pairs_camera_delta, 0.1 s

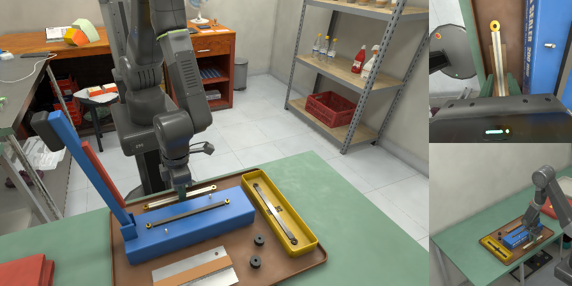R -96 144 707, 1 80 60, 35 56 -75, 29. Base. Camera 573, -1 -80 -59

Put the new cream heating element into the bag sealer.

position x=+0 y=+6 z=+5 | base forward=+0 left=+0 turn_left=+0.0
